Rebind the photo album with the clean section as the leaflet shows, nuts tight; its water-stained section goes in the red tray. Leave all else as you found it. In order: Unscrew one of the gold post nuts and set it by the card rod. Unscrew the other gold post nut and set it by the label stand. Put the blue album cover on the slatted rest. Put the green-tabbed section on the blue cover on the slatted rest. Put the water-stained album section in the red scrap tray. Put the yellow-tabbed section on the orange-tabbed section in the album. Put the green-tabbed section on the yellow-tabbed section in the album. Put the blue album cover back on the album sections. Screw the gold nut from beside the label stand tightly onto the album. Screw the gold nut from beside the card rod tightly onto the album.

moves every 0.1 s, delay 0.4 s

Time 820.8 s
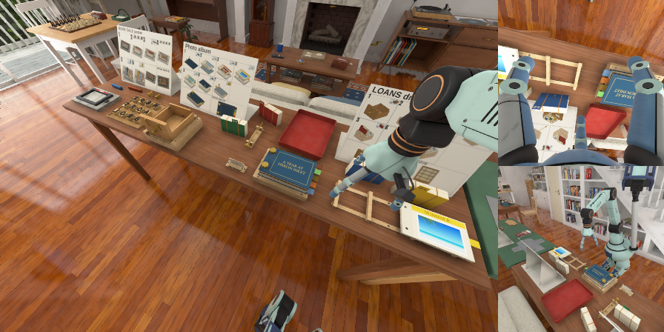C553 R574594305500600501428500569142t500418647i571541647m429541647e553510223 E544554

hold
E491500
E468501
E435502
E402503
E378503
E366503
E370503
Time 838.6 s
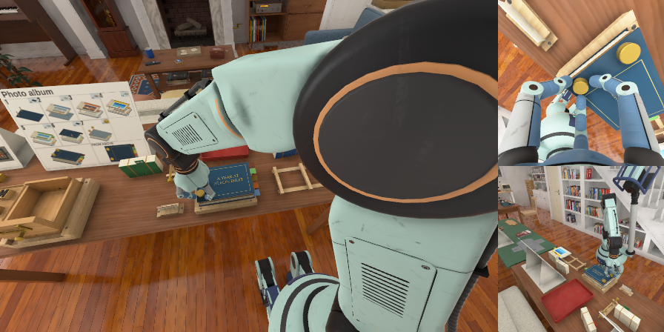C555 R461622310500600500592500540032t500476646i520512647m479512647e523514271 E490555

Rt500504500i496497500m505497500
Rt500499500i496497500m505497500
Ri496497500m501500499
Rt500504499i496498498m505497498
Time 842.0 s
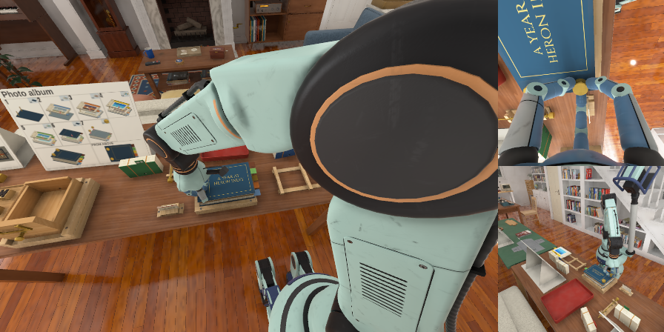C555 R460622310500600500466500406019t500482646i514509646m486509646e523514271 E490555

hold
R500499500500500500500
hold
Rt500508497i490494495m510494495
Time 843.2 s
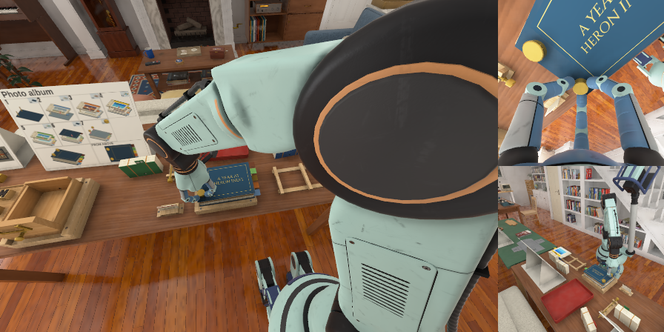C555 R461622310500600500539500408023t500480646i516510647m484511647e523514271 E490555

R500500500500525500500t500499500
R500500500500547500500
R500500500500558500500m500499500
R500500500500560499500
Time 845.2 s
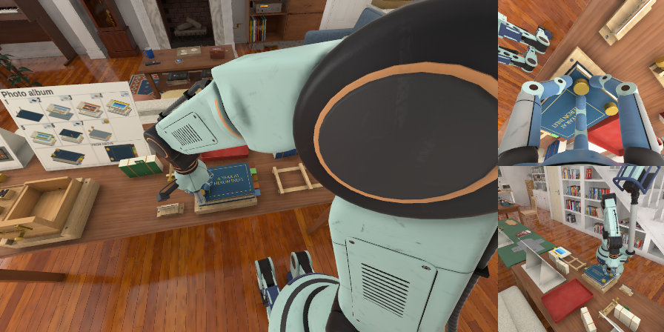C555 R461622310500600500473500596032t500476646i520512647m479512647e523514271 E490555

R500500500500559500500
R500500500501559500500
R500500500501559500500
R500500500500556500500t500505500i495497500m505497500
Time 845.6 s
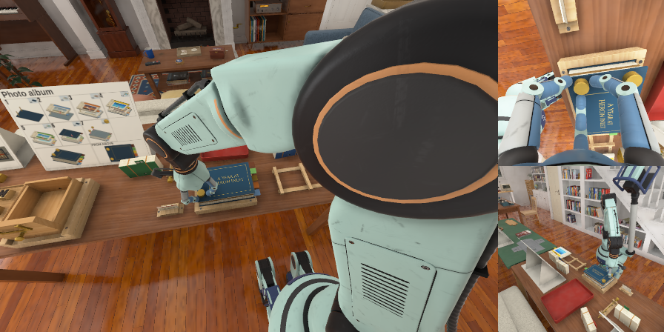C555 R461622310500600500557500582032t500476646i520512647m479512647e523514271 E490555

R500500500500535500500
R500500500500512499500m505497500
Rt500505500i495497500m505497500
R500500500500500500500t500502500i499499499m505497499
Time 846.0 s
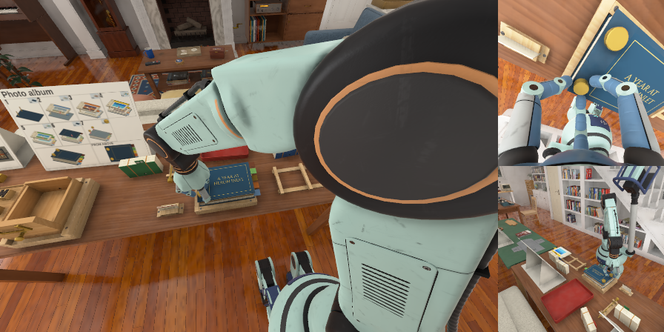C555 R461622310500600500600500508032t500476646i520512647m479512647e523514271 E490555

Rt500503499i495497498m505497498
Rt500506496i490494494m510495494
Rt500511495i485491492m514492492
R500500500500496500500t500509496i487493493m512493493
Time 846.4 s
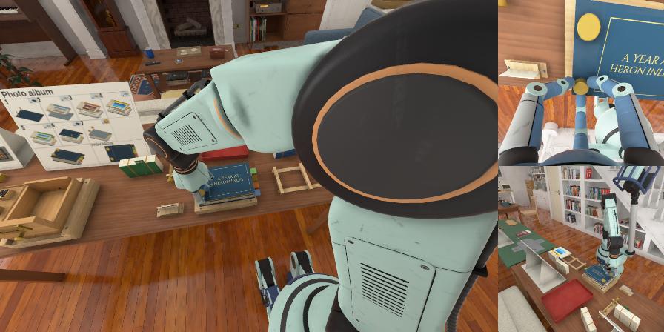C555 R461622310500600500597500476022t500481647i517510647m484509647e523514271 E490555

R500499500500475500500i488493494
R500499500500453500500
R499499500500443501500t500509496i488492493m513494493
R499499500499440501500t500510496i487491493m514493493
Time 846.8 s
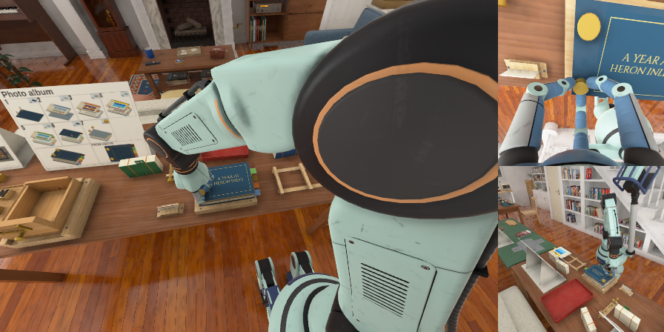C555 R461622310500600500597500476019t500482646i516509646m486508647e523514271 E490555

R500499500499441500500
R500499500500441500500
R500499499500441500500m513493492
R500499499499441500500
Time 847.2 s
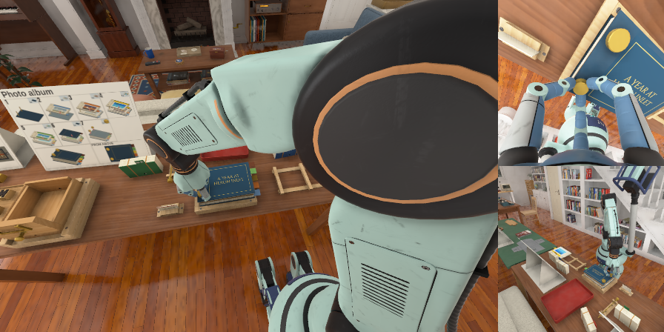C555 R461622310500600500594500534019t500482646i515510646m485508647e523514271 E490555

R500499500499440500500
R500499500499440500500
R500499500500440500500
R500499500500441501500
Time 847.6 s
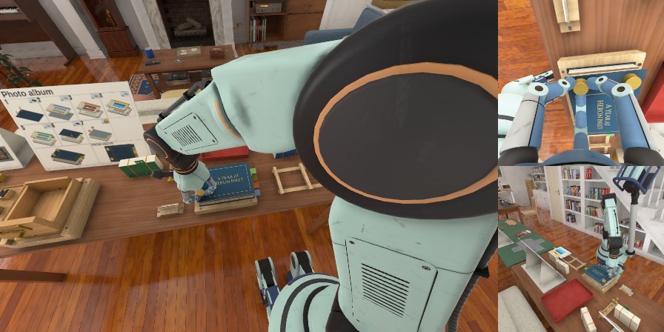C555 R461622310500600500534500594019t500482646i515509646m485508647e523514271 E490555

R500499500499441500500
R500499500499440500500
R500499500500441500500
R501499500500441500500
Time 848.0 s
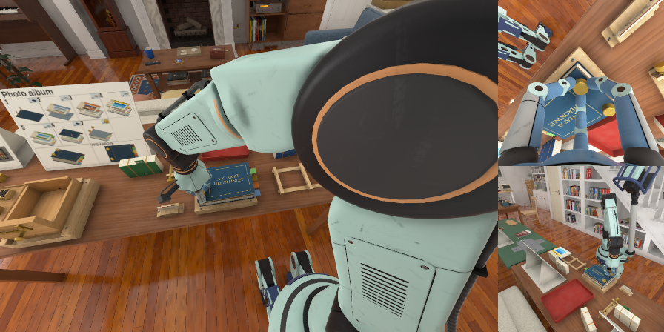C555 R461622310500600500447500585019t500482646i515509646m486508646e523514271 E490555

R501499500500441500500
R500499501500442500500
R500499501500441500500t500510495i488490493m513493494
R500499500499441500500
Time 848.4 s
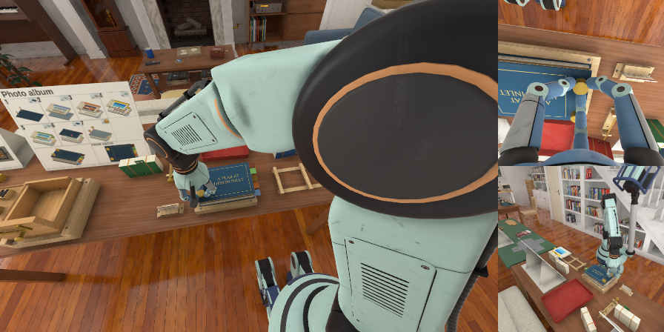C555 R460622310500600500401500512019t500482646i515509646m486508646e523514271 E490555

R501499500499440500500
R500499500500442501500
R500499500500441501500
R500499501500444500500
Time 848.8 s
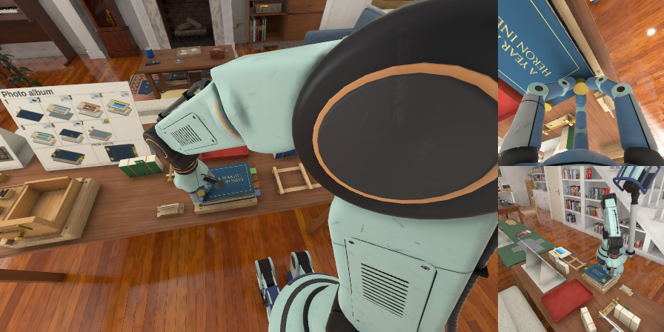C555 R460622310500600500428500431019t500482646i515509646m486508646e523514271 E490555

R500499501500465500500
R500499500500488500500
hold
hold
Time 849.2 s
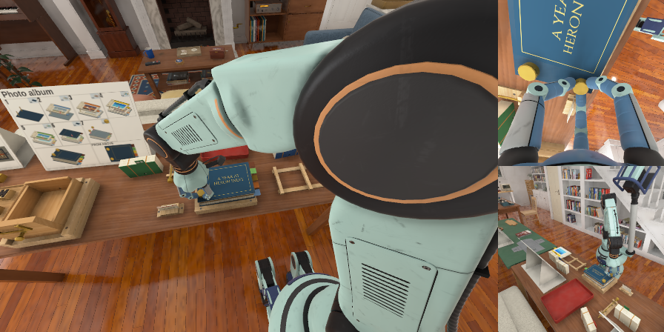C555 R460622310500600500509500400019t500482646i515509646m486508647e523514271 E490555

hold
hold
hold
R501498500
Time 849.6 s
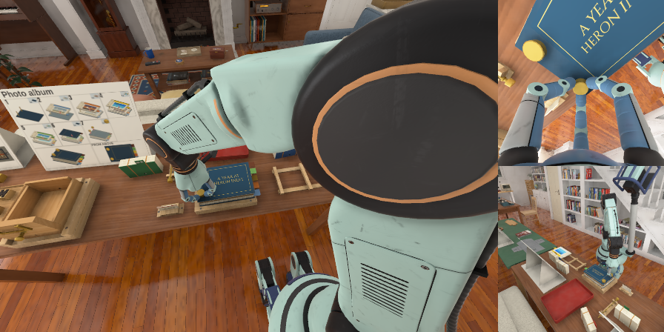C555 R460622310500600500540500408019t500482646i515509646m486508647e523514271 E490555

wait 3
Rt500505498i494495497m506496497
Rt500499500i499500500m501500500
Rt500498500i502501500m498501500
Rt500496500i504502500m497502500
Rt500496499i504502499m497502499
Rt500497500
Rt500499500i502501500m497502500
hold
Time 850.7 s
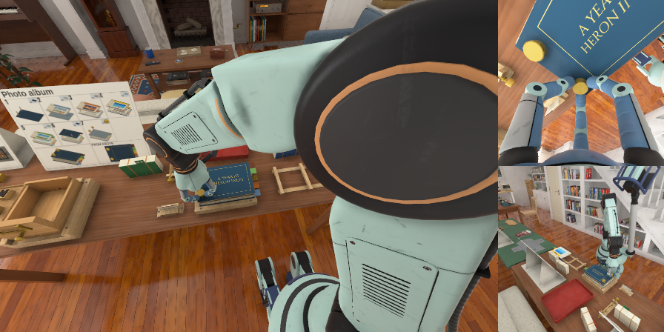C555 R461621310500600500539500408023t500480647i517510647m484509647e523513271 E490555

R500500500500513500500
R500500500500537500500
R500500500500554500500
R500500500501559500500
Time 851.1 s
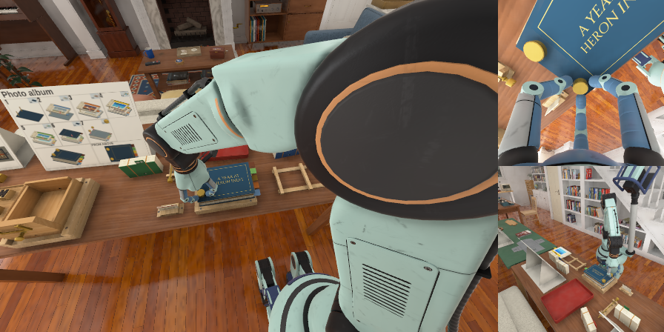C555 R461621310500600500539500408030t500476646i520511646m481511647e523513271 E490555

R500500500501560499500t500499500
R500500500500559500500
R500500500500560500500
R500500500500560500500
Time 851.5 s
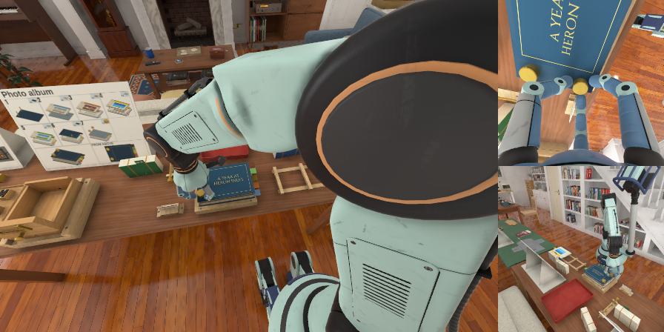C555 R461621310500600500482500402031t500477646i520511646m480512647e524513271 E490555

R500500500500560500500
R500500500500559500500
R500500500500559499500
R500500500500560499500
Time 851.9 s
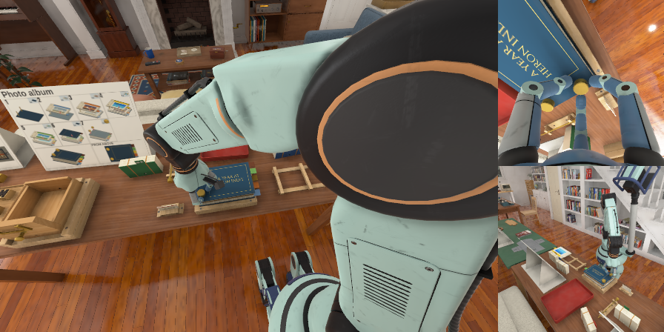C555 R461621310500600500412500453031t500476646i520511646m480512647e524513271 E490555

R500500500501560500500
R500500500501559500500
R500500500500560500500
R500500500500560500500
